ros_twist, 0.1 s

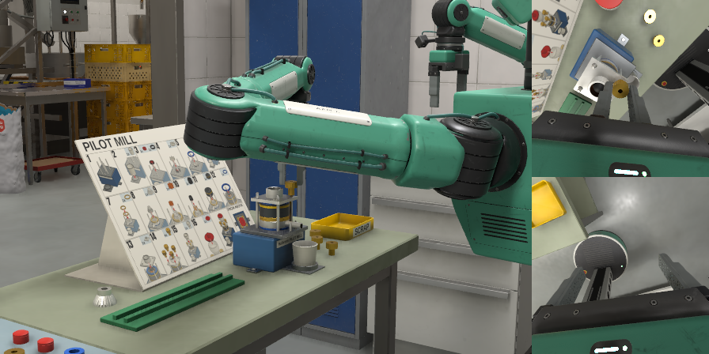R 418 -284 304, 0 0 -100, 0 -100 0, 110. L 460 234 173, 0 0 -100, -82 -57 0, 23. Camera -549 1366 440, 68 -71 -17, -72 -69 0

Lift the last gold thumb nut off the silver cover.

right_twist: {linear: {x: 0.000, y: 0.000, z: 0.000}, angular: {x: 0.00, y: 0.00, z: 0.00}}
right_gripper: {position: 0.110}
left_twist: {linear: {x: -0.001, y: -0.002, z: 0.006}, angular: {x: 0.02, y: 0.00, z: 2.07}}
left_gripper: {position: 0.000}
